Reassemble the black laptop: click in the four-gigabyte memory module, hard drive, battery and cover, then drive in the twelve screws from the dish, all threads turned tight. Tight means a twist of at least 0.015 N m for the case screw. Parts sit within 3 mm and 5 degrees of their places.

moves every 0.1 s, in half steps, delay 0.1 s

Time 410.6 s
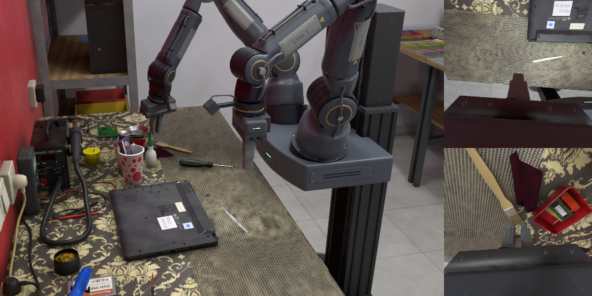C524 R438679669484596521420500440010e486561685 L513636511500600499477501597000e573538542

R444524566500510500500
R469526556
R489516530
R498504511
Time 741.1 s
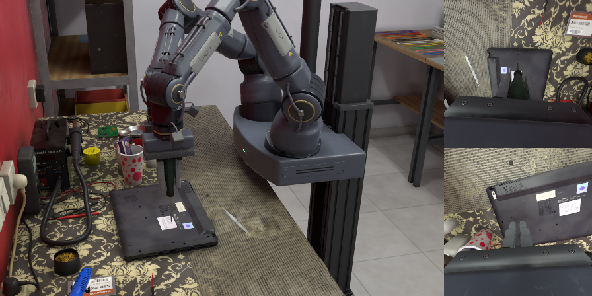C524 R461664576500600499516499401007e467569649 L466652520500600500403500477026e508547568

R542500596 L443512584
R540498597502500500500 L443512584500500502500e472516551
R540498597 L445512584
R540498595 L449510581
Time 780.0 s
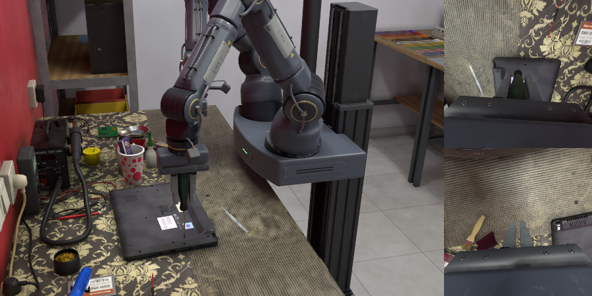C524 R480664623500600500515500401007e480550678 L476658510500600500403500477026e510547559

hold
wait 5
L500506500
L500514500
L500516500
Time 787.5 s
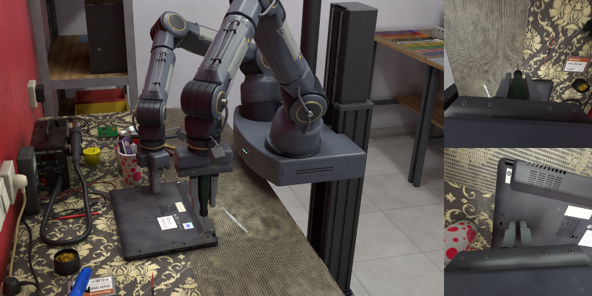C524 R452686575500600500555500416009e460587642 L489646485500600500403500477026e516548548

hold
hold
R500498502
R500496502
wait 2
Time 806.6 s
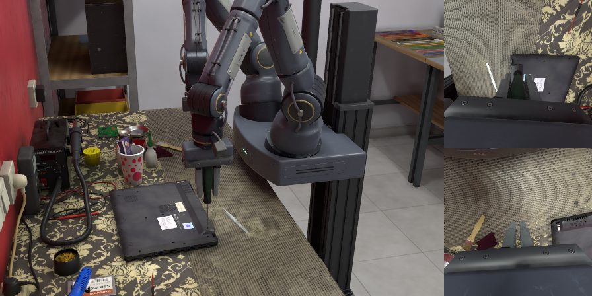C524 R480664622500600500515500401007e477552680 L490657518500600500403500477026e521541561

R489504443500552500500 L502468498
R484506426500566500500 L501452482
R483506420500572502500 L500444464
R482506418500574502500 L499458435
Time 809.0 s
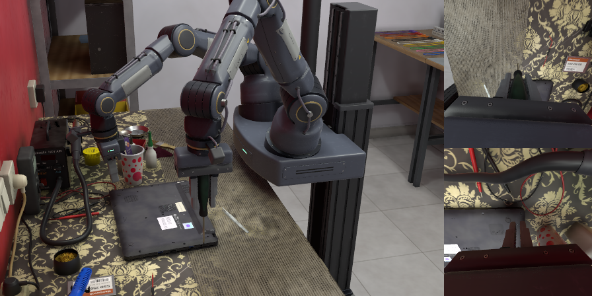C524 R423681576510599504466500594007e466594628 L489646485500600500403500477026e516548548

hold
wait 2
R502498502
hold
hold
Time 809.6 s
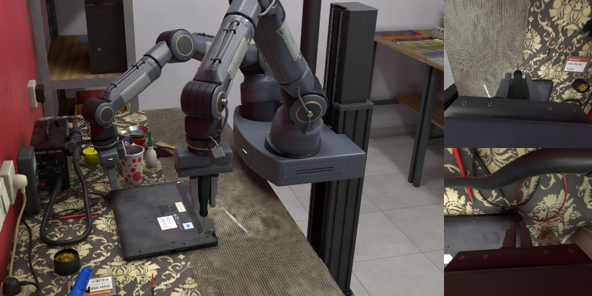C524 R423685577510599504466500594007e466595628 L489646485500600500403500477026e516548548

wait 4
R501498504
hold
hold
R503498504
hold
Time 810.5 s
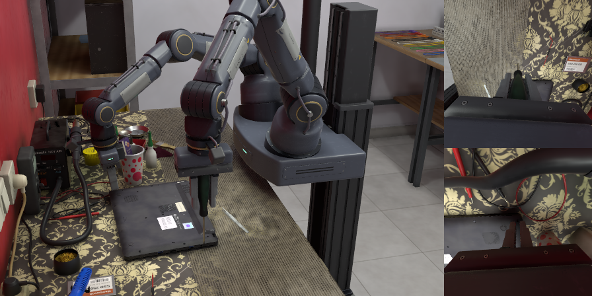C524 R423685577510599504466500594007e465594628 L489646485500600500403500477026e516548548

hold
R502502502
R502506502
R502506502
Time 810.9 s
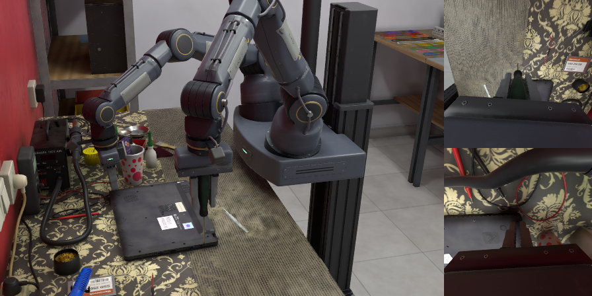C524 R423685577510599504466500594007e465595628 L489646485500600500403500477026e516548548

R502504502
R502502502
R500502502
hold
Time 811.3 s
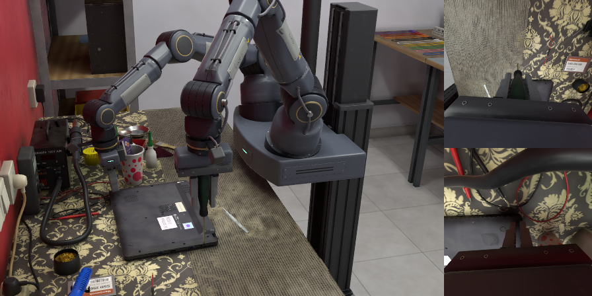C524 R423686577510599504466500594007e465595628 L489646485500600500403500477026e516548548

hold
hold
R503498504498500500493
hold
hold
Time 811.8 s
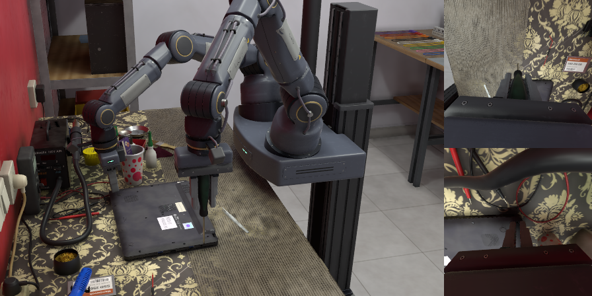C524 R423687577510599503466500594007e465595628 L489646485500600500403500477026e516548548

hold
hold
hold
hold
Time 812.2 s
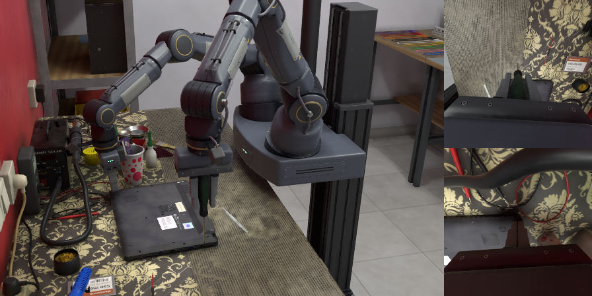C524 R423687577510599503466500594000e465595628 L489646485500600500403500477026e516548548

hold
R502494502
R502486500
R505478493
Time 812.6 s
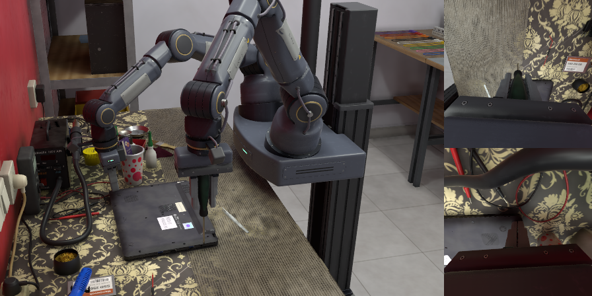C524 R423686577510599503466500594000e465594628 L489646485500600500403500477026e516548548

R508472487
R510470484
R510472484
R507482491
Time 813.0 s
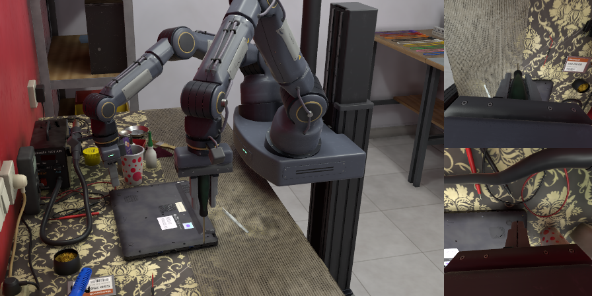C524 R425680573510599503466500594000e467592627 L489646485500600500403500477026e516548548

hold
hold
hold
R511490492502480500500
R520480485504460499500
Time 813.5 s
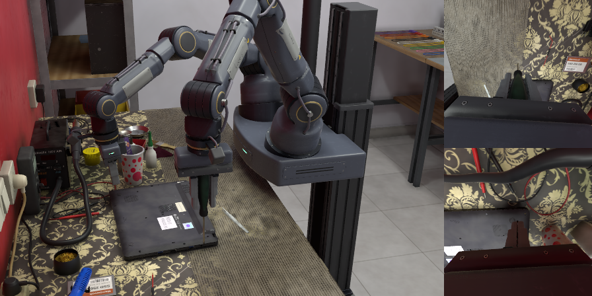C524 R425679573510599504465500594000e468593626 L489646485500600500403500477026e516548548

R522482484504444497500
R516492489506434497500
R513498494506428497500
R511500494506428497500
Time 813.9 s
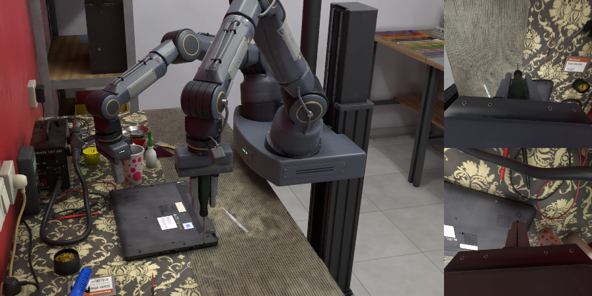C524 R429676569508599511428498569000e470595621 L489646485500600500403500477026e516548548

R511498492506428497500
R513498492506428497500
R511498492506428497500
R511500492506428499500
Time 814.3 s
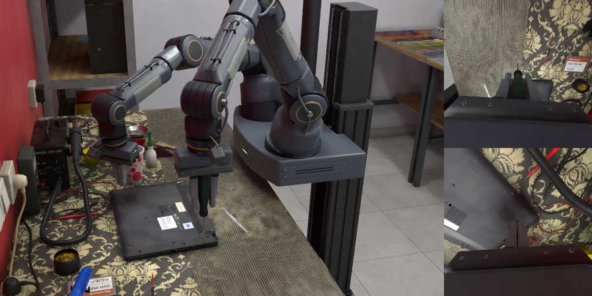C524 R431676567502598519403498523000e473597618 L489646485500600500403500477026e516548548

R511500492509430503500
R513498492513432508500
R515500491519434517500
R514500489521438527500e542474475
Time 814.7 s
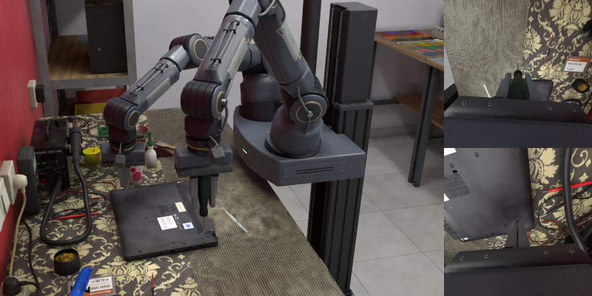C524 R433677565488596525405495471000e479594614 L489646485500600500403500477026e516548548

R516498487522440533500e550472471
R516498485522442537500e558474470
R516498485522444537500
R516498485522444535500
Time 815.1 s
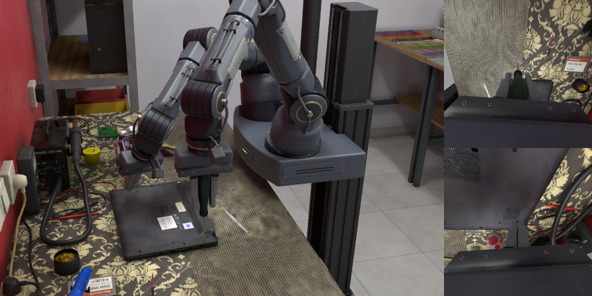C524 R436677561453584527430483431000e491588608 L489646485500600500403500477026e516548548

R515496483522444535500
R519496481524442537500
R519496479524444537500
R521498478522444535500
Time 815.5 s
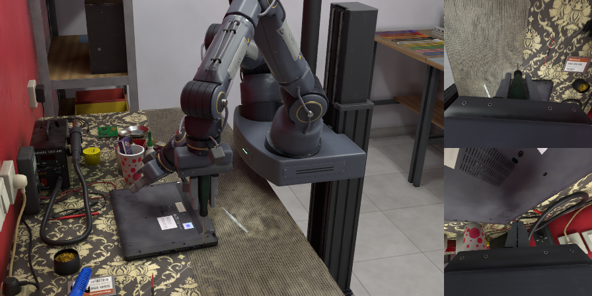C524 R439677558426566516465484408000e503586603 L489646485500600500403500477026e516548548

R523500478522444535500
R523504480520448533500
R516522487514466522500
R505536495506486509500
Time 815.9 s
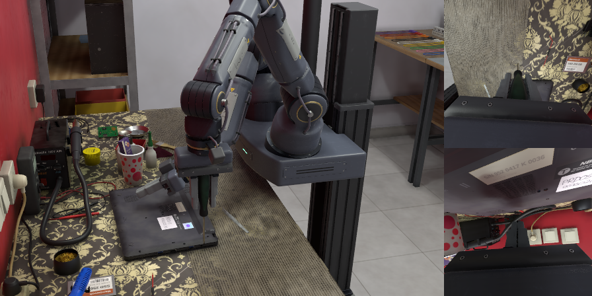C524 R444678552410542488512499401000e522590597 L489646485500600500403500477026e516548548

R500530500500496502500
R500518502
R502506502
hold
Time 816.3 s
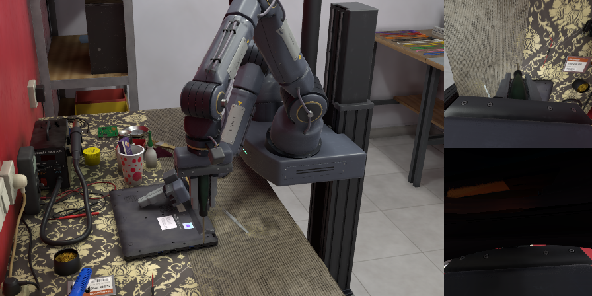C524 R444684552410540486516500401000e523595596 L489646485500600500403500477026e516548548

hold
R502498502500500500510
R502498502500500500508
hold
hold
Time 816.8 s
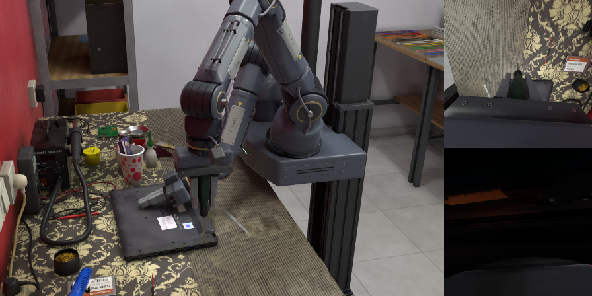C524 R444684552410541486516500401007e523595596 L489646485500600500403500477026e516548548

hold
hold
hold
hold
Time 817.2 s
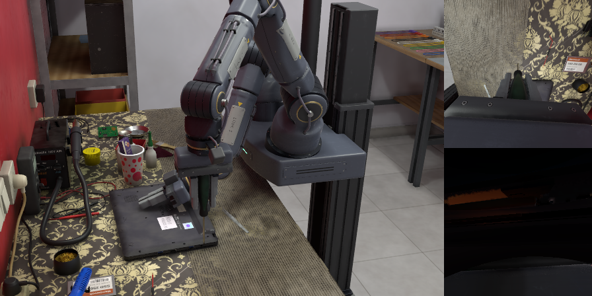C524 R444684552410541486516500401007e523595596 L489646485500600500403500477026e516548548

hold
R500482502
R500466502500500498500
R503456504502500486500
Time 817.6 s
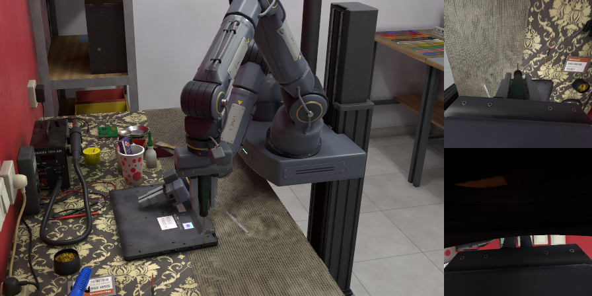C524 R444680552410541486516500401007e523592597 L489646485500600500403500477026e516548548

R505458505505502469500
R507478505508502448500
R511500504511500433500
R512508502511500429500
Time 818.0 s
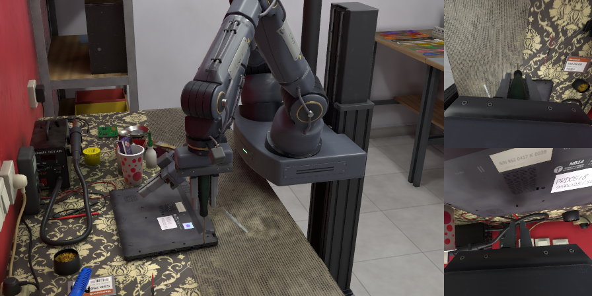C524 R446676552429570490515501401007e505576607 L489646485500600500403500477026e516548548

R514506502510500425500
R517504503512500425500
R517502505510498427500
R517502505510498436500
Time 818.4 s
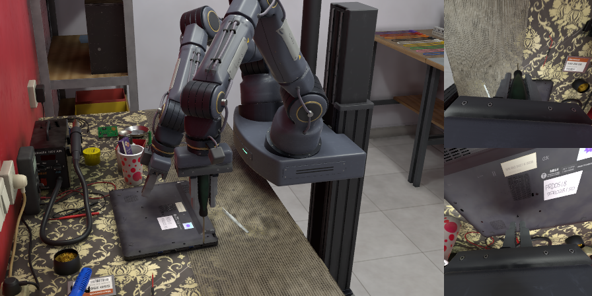C524 R449677552476597497515500401007e479581621 L489646485500600500403500477026e516548548

R515500506508500448500
R511500504503500469500
R505500503
R502498502
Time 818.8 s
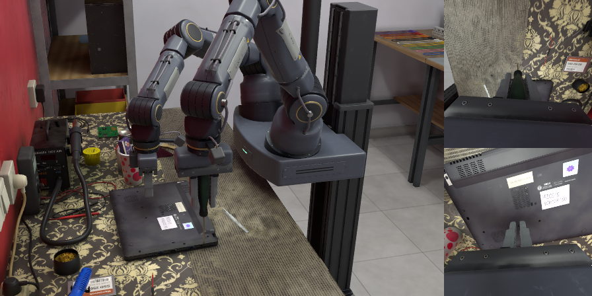C524 R451677553500600499515499401007e472589623 L489646485500600500403500477026e516548548

hold
hold
hold
R494514501500496500503
R490528500502492500500
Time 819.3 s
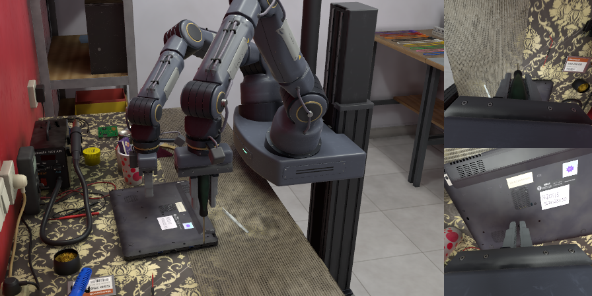C524 R450678552500600499516499401007e472590622 L489646485500600500403500477026e516548548

R488530500502492500500
R490524502
R494514503
R500502502498500502500
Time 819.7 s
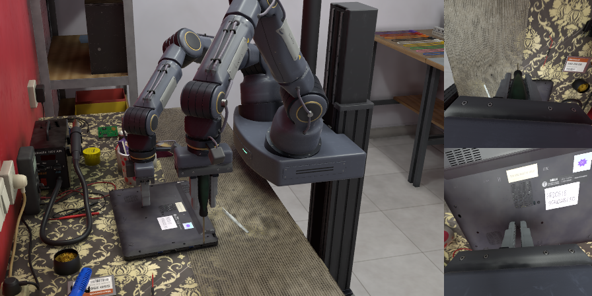C524 R448684552500600501520500402009e471595621 L489646485500600500403500477026e516548548

hold
hold
hold
hold
R490498502500498500500
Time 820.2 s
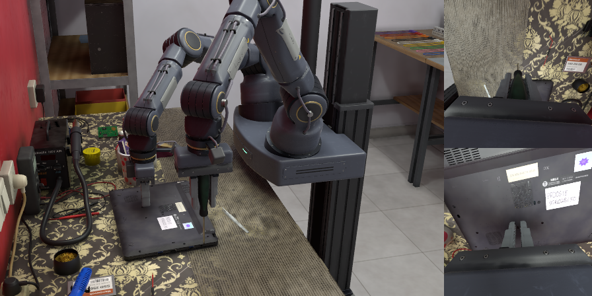C524 R448684552500600500520500402009e471594621 L489646485500600500403500477026e516548548

R482498499500496500500
R480500499500496500500
R484500501500496500500
R490502500
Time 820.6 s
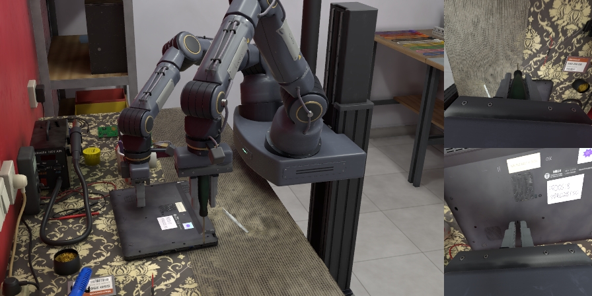C524 R444684552500600500523500403009e471597620 L489646485500600500403500477026e516548548

R498506500
R502510502
R500510502
R500506502
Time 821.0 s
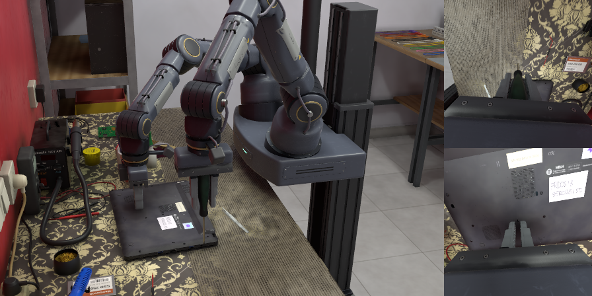C524 R443686551500600500523500403009e471599620 L489646485500600500403500477026e516548548

R502502502
R503502504
hold
hold
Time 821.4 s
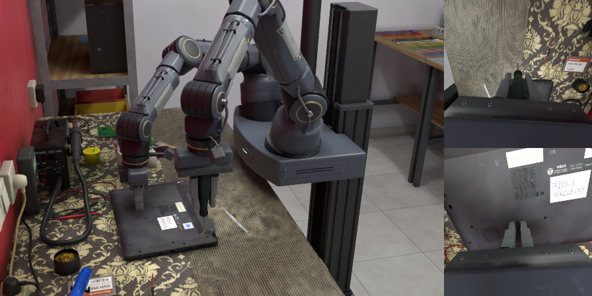C524 R443687551500600500523500403009e471600620 L489646485500600500403500477026e516548548

hold
R500496502
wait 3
R502498502500500500491
hold
hold
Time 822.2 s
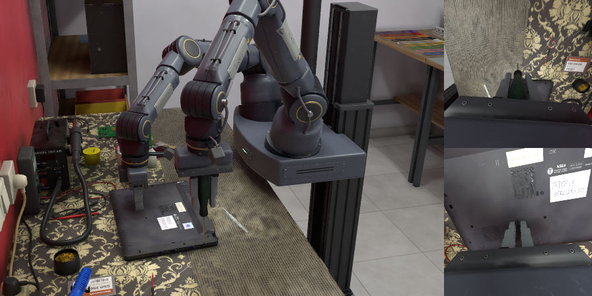C524 R443686551500600500523500403009e471600620 L489646485500600500403500477026e516548548

hold
hold
hold
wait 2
R501484504500500500509
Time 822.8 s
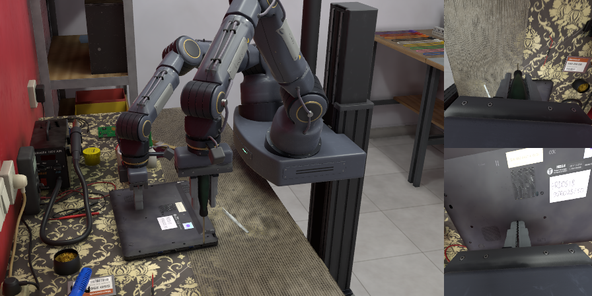C524 R443686551500600500523500403003e471600620 L489646485500600500403500477026e516548548

R501474504
R502478502
hold
R502498502500500500509
